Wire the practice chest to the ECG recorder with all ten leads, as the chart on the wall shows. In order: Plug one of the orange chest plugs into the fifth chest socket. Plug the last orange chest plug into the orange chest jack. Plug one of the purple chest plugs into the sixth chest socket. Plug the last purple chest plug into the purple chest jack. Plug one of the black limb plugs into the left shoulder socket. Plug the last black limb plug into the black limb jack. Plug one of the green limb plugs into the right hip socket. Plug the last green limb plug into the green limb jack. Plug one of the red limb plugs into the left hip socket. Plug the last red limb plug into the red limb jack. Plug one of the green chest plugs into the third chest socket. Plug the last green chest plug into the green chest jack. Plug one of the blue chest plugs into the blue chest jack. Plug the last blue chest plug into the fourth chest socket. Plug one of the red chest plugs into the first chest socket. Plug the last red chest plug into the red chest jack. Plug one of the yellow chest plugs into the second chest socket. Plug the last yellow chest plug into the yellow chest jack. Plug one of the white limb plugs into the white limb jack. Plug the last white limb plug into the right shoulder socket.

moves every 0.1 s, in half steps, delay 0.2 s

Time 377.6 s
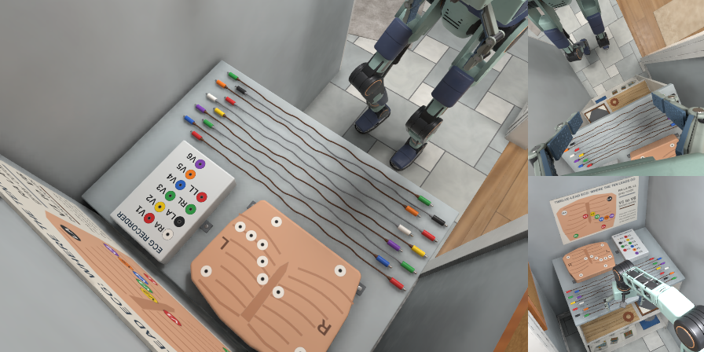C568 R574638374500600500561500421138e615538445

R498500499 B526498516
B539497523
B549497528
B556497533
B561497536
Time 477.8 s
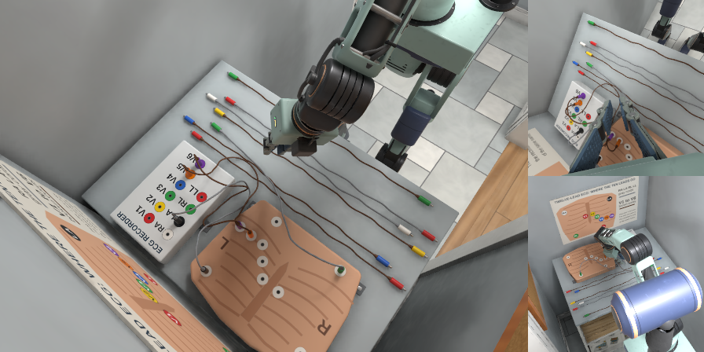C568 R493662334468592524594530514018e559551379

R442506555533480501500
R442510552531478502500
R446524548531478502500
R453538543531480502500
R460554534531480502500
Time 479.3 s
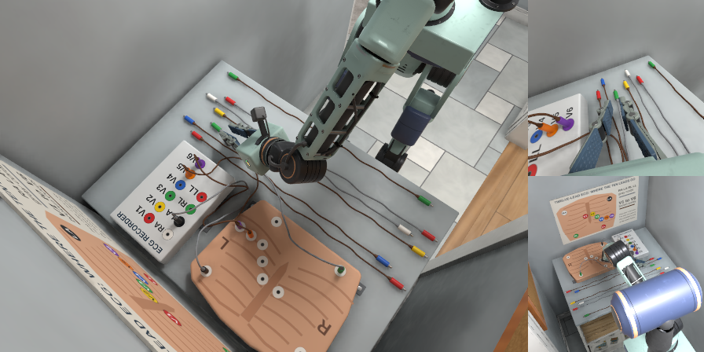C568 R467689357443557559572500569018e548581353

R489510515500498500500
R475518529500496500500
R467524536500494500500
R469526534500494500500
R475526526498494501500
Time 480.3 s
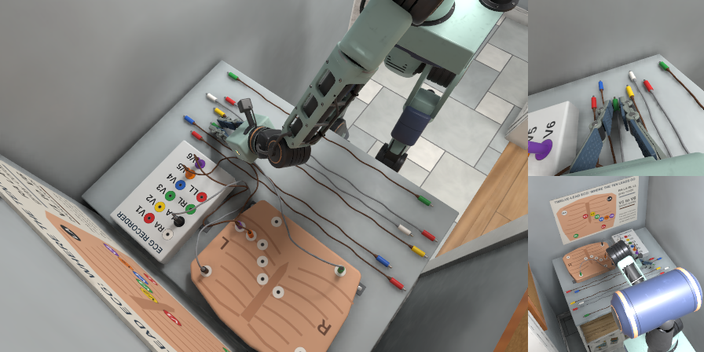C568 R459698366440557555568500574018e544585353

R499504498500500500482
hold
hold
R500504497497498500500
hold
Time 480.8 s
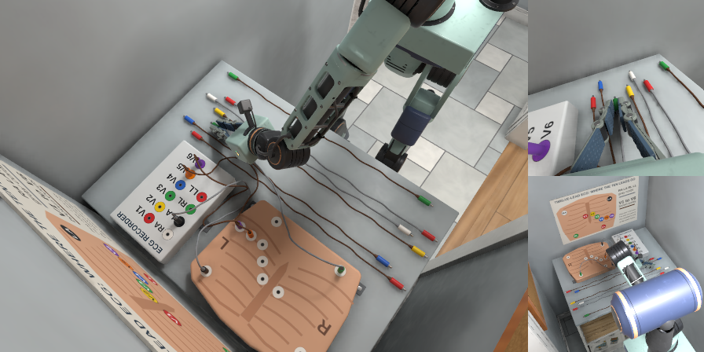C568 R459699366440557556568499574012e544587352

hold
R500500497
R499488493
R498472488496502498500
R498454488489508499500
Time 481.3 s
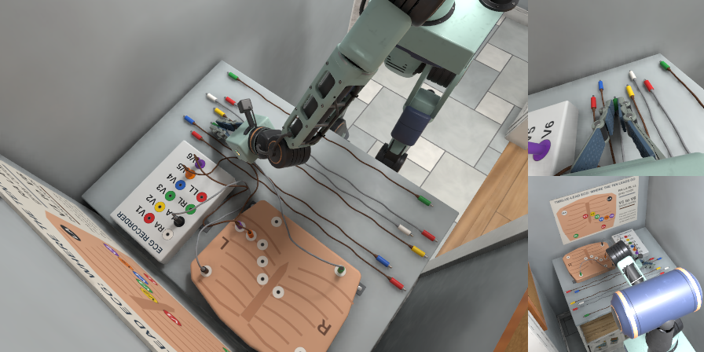C568 R459699366439557555567500574011e544586353

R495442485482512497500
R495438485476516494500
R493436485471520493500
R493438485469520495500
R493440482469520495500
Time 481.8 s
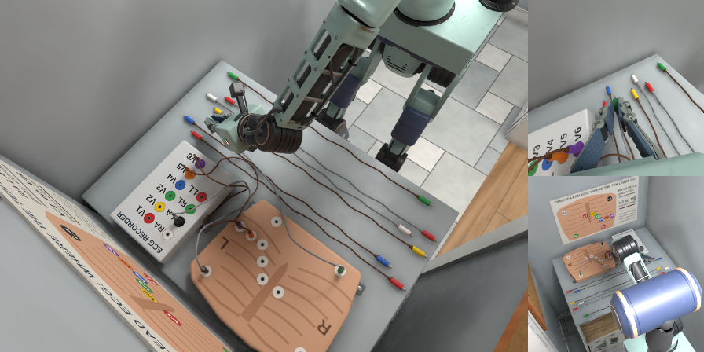C568 R458685362446567551574509566011e543574361

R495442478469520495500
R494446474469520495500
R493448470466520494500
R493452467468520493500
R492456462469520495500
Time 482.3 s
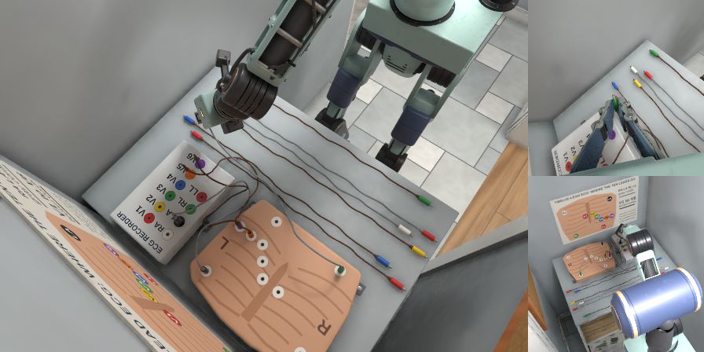C568 R456669357458583537586522546012e541562375

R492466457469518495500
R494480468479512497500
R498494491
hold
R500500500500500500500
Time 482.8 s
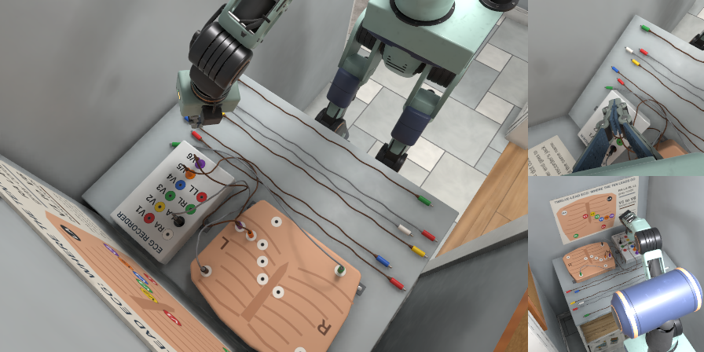C568 R454660348466592522592528526000e539558382

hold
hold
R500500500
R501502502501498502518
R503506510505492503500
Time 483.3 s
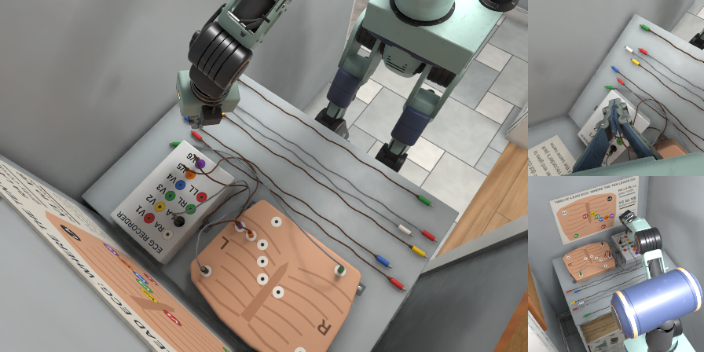C568 R454660348467592522592527526000e539558382

R506512519510484505500
R504516520515476508500
R503520519519472510500
R505524515519470510500
R505526512519470510500
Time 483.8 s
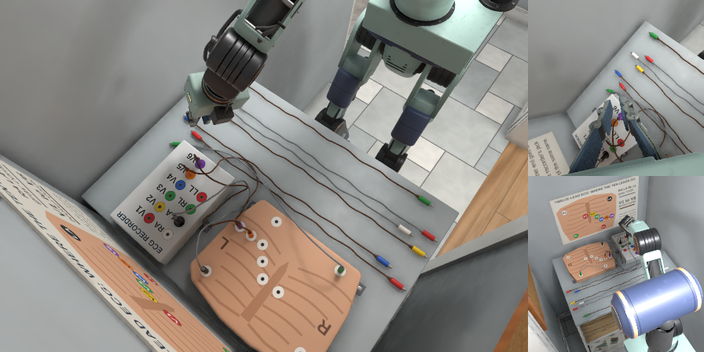C568 R455663352459588525586529541018e542556382

R503526510519470510500
R501528507519468510500
R500530506519468510500
R500530506519470510500
R501528504519472510500
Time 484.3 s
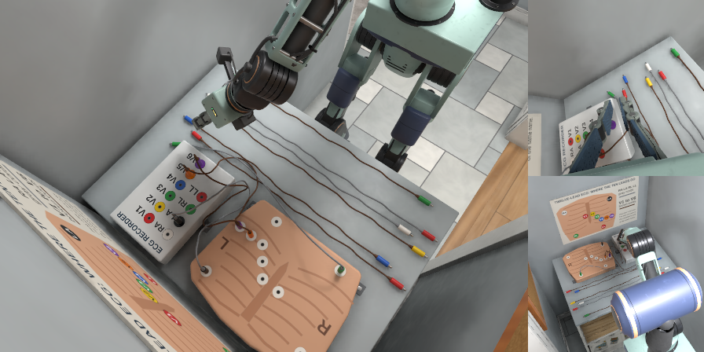C568 R456670355444579525567526569018e546556378

R500530503519472510500
R500532503519470510500
R500530503519468510500
R500528500518470511500
R500530500519470510500
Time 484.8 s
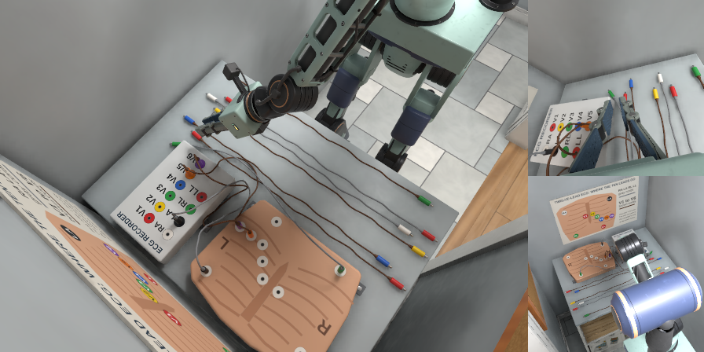C568 R455678355430569521543516589018e552561368

R498530501519470510500e514532464
R497530503518472509500
R497530503515478508500
R499526498510484505500
R499516498504490502500
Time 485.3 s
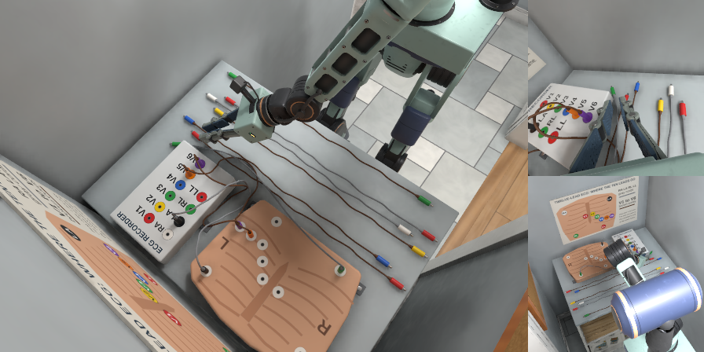C568 R455686355420559511516503599018e556570358

R500506500501496502500
hold
hold
hold
hold
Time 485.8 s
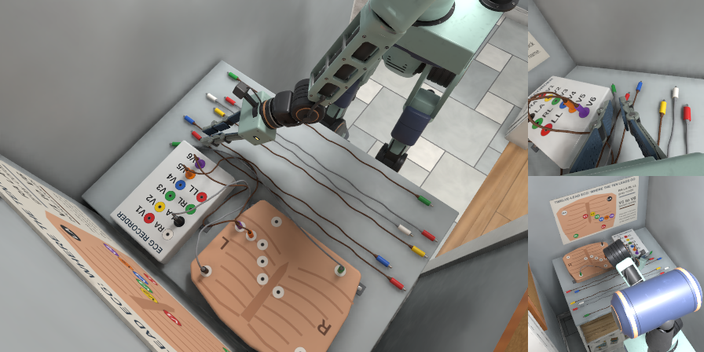C568 R455689355418557508510500600018e554573356

R497498500
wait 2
R498498501499502498507
R485494505497506490500
R472492508494510481500
R470492507493510477500e487488516
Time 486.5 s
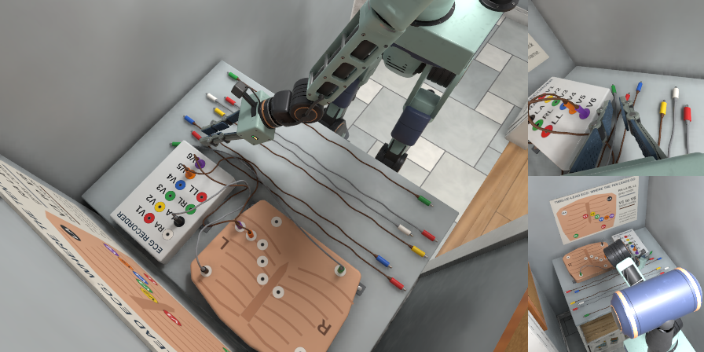C568 R454689355419559509511500599022e554572357

R471492503493510477500e469482532
R467492502492510475500
R463494503491512474500
R461492504491512471500
R463494503491512471500
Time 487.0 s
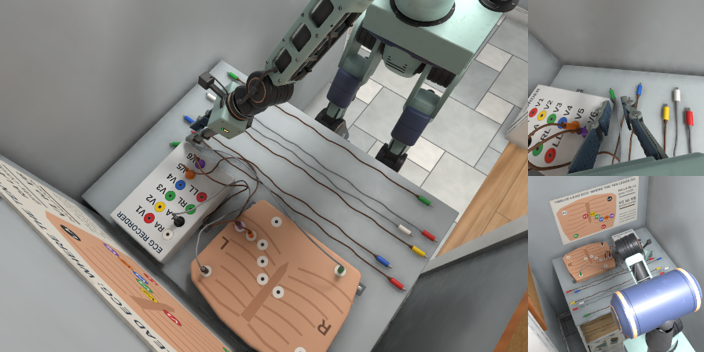C568 R445687357435575513522503597025e546568365

R463498503490514469500
R464504501491514468500
R464510501490512469500
R467518499490512469500
R473524496491512471500
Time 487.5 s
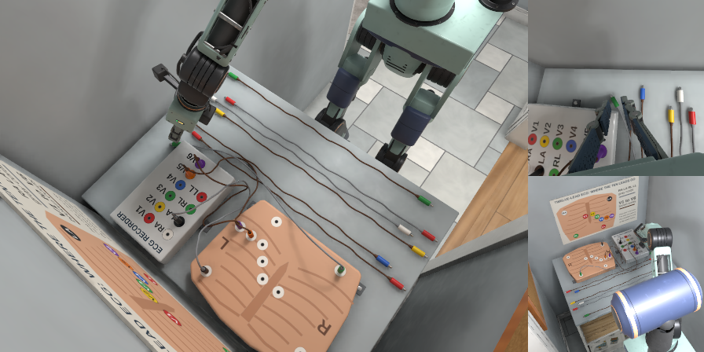C568 R435687358461591513536502593025e521569389

R480528496492510475500
R486530496494508484500
R493530498
R497528497
R499522498
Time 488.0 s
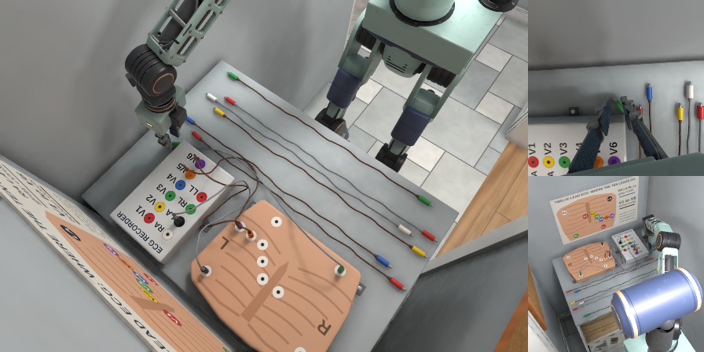C568 R430694357483598509546500589025e507585395

R499514498
hold
hold
hold
hold
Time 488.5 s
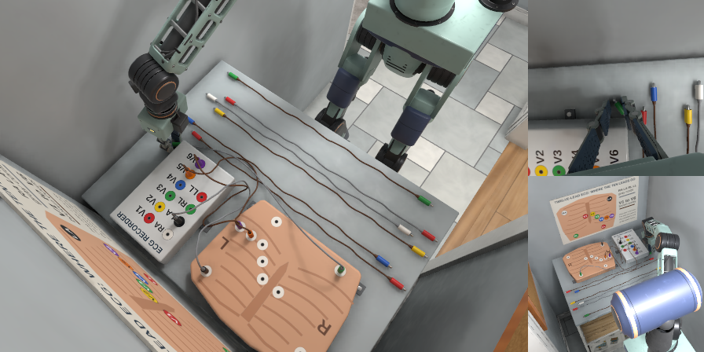C568 R430698357483598509545500589025e506589394

hold
R500500500500500500475
R500502500
hold
hold
hold
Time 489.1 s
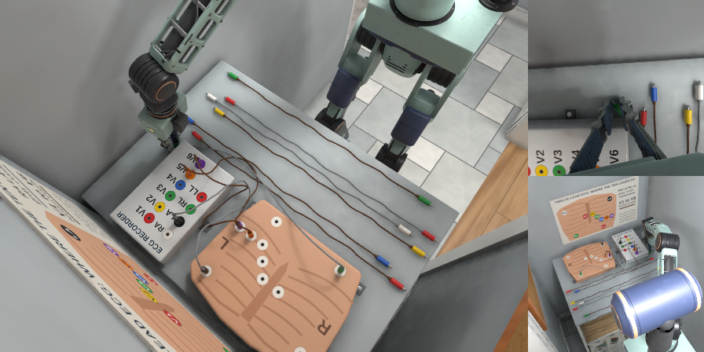C568 R429698357483598509545500589014e506588394

hold
hold
hold
R501504502499500498520
R501498502
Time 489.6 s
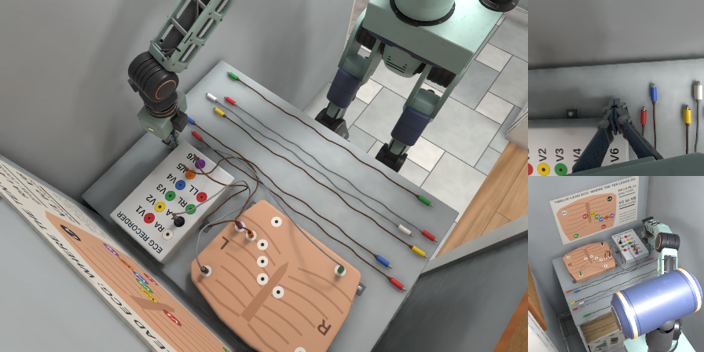C568 R429697357482598509545500589000e506588395

R503498500502500499500
hold
hold
hold
R503508500
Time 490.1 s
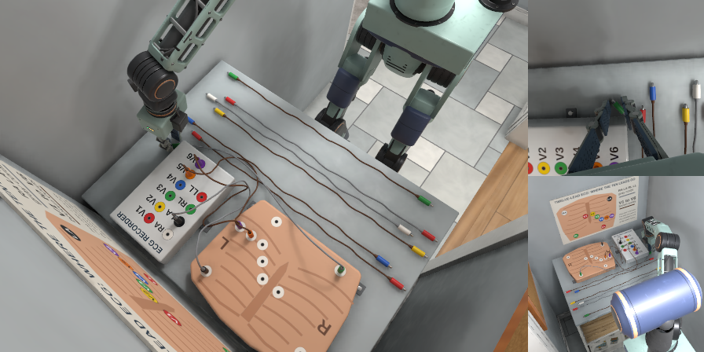C568 R430697357483598509545500589026e506588395

R504514499
R503514500
R501512502
hold
R500506500
hold
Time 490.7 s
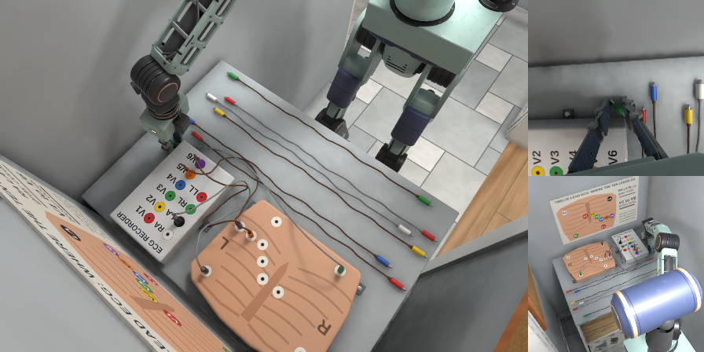C568 R430699357483598509545500589026e506589394

hold
R500502500500500500474
R500500500
hold
hold
hold
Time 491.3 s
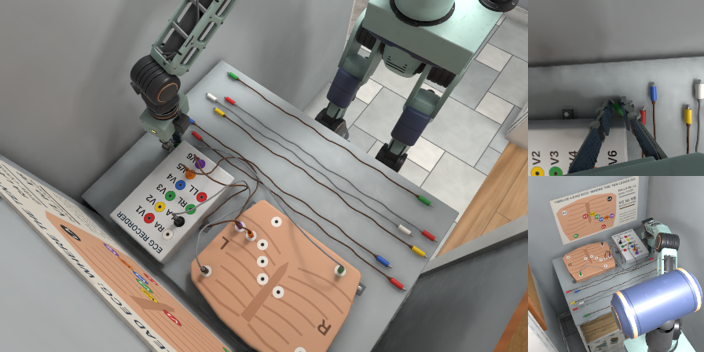C568 R430699357483598509545499589017e506589394

hold
hold
hold
hold
R507490496497502500500
R514480504497506500500
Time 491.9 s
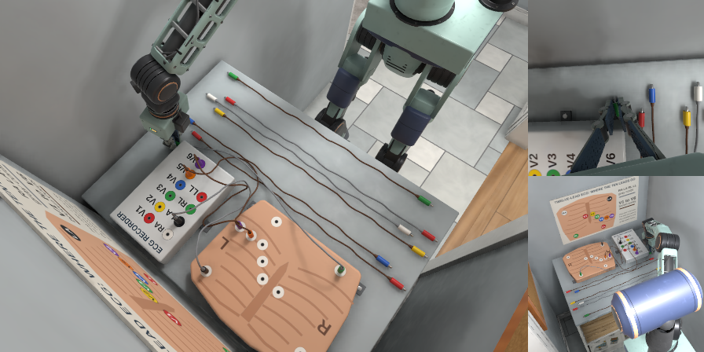C568 R430699358483598510545499589011e506589394

R523470515497510500500
R530464527497512500500
R545470541500512500500
R550480552502510499500
R555498553500512497500
